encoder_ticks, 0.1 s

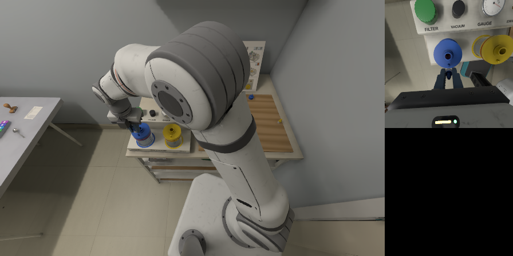R joints -74 29 98 0 54 56, 214 521 187, 0 -1 -100, 30 -95 1, 15. Torso joints 530. Base. Head 20 57. Camera -11 174 718, 51 19 -84, 35 -94 0
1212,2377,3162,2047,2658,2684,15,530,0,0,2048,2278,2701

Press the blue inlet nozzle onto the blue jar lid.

1212,2391,3171,2047,2635,2683,0,530,0,0,2048,2277,2701
